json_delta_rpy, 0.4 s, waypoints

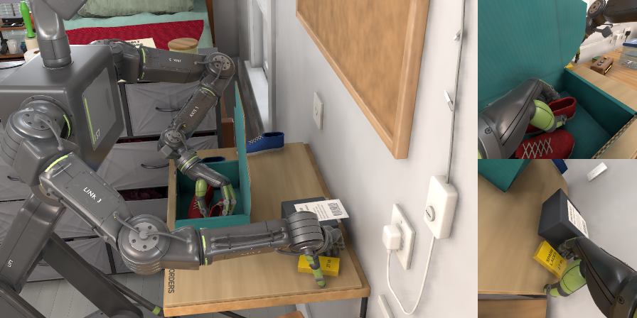R 625 -168 26, 26 3 -96, 10 99 6, 73, tips 15 3 124, 21 91 126, 4 91 125, -12 92 122, -27 92 108. L 364 -29 53, 14 -52 -84, -98 2 -17, 24, tips 15 -26 124, 21 -64 125, 4 -65 125, -12 -67 121, -28 -68 109. Base. Camera 574 -1062 836, -12 85 -51, 99 12 -4

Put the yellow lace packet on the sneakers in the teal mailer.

{"right": {"position": {"x": 0.1, "y": 0.0, "z": -0.3}, "rotation": {"roll": -0.1, "pitch": 0.0, "yaw": 0.0}, "grip": 0.65, "thumb": {"thumb_x": 0.0, "thumb_y": 6.0, "thumb_z": 0.0}, "index": {"index_x": 0.0, "index_y": -4.0, "index_z": 0.0}, "middle": {"middle_x": 0.0, "middle_y": -5.0, "middle_z": 0.0}, "ring": {"ring_x": 0.0, "ring_y": -5.0, "ring_z": 0.0}, "little": {"little_x": 0.0, "little_y": -5.0, "little_z": 1.0}}, "left": {"position": {"x": 0.3, "y": 0.5, "z": -0.6}, "rotation": {"roll": 0.1, "pitch": 0.1, "yaw": 0.1}, "grip": 0.11, "thumb": {"thumb_x": 0.0, "thumb_y": -0.9, "thumb_z": -0.5}, "index": {"index_x": 0.0, "index_y": 0.6, "index_z": -0.5}, "ring": {"ring_x": 0.0, "ring_y": 0.7, "ring_z": 0.0}, "little": {"little_x": -0.1, "little_y": 0.0, "little_z": 0.0}}, "base": {"forward": -0.1, "left": -0.1, "turn_left": 0.0}}
